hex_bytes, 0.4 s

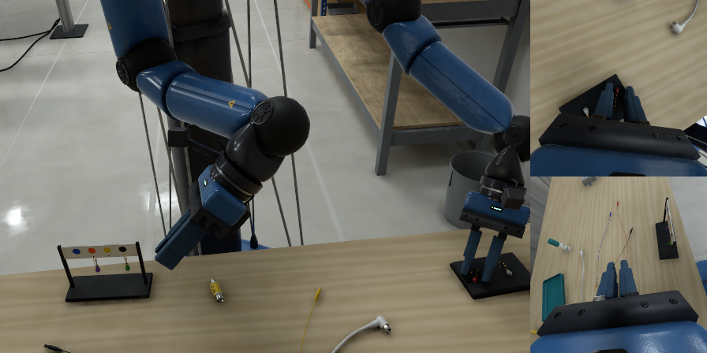R -134 471 480, -66 68 -30, -18 24 95, 10. L 339 615 582, -27 84 -47, -87 0 49, 22. Base. Camera 644, -1 59 81, 100 1 0

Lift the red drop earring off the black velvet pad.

800800800800800800E447FC800808800800800CC3800800800
